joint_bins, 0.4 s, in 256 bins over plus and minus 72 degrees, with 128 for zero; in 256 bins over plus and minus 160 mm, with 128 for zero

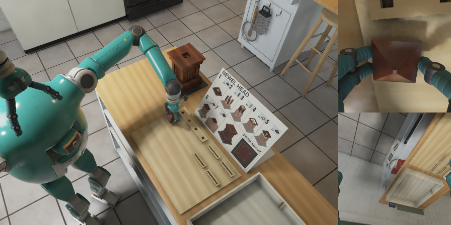R joints 162 53 -61 96 -40 115 -173, 209 -54 566, 26 0 -96, 0 100 0, 126, tips 0 -75 146, 12 74 147, -12 74 147. L joints 48 101 -52 112 -88 68 -9, 369 459 41, -3 3 -100, 80 -59 -4, 51, tips 0 36 145, 12 -33 146, -12 -33 147. Torso joints 450. Base. Camera 776 -268 1194, -30 52 -80, 87 50 0

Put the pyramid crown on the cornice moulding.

128 128 128 128 128 128 128 255 128 128 128 128 128 128 128 128 128 133 139 135 129 142 137 122 71 128 122 126 128 133 127 128 134 127 128 128 128 128
